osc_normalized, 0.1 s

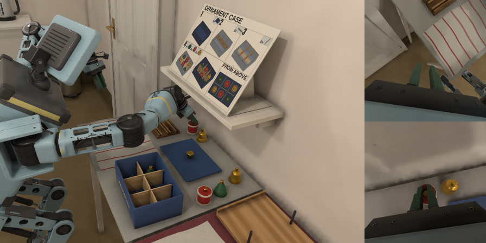R 802 -130 850, 61 -1 -79, 1 -100 2, 11. L 450 224 931, 25 -33 -91, -75 -66 3, 22. Base. Camera 147 -1172 1587, 42 74 -52, 89 -46 7

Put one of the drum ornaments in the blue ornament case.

[-0.042, -0.014, 0.041, 0.011, -0.058, 0.000, 0.99, 0.000, 0.000, 0.000, 0.000, 0.000, 0.000, 0.61, 0.000, 0.000, 0.000]
